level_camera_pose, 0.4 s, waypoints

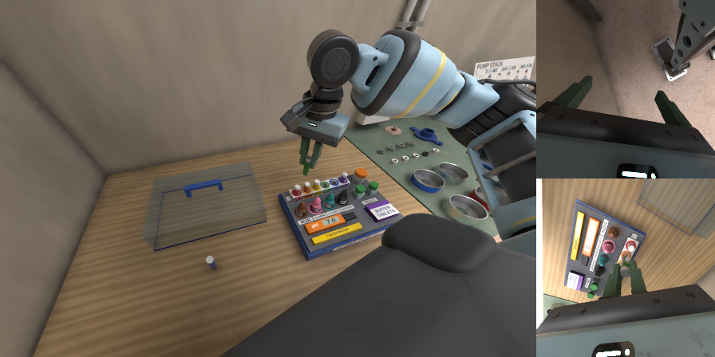R 97 278 333, -1 100 0, -83 0 56, 15. L -193 918 -332, -14 94 30, 96 21 -19, 110. Base. Camera 1268, 0 71 70, 100 0 0
R524569333499600500417500556015 L452730167486594530596521481110 B500500500

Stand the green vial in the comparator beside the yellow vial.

R542579343500600500424499565012 L452729167486594531596521480110
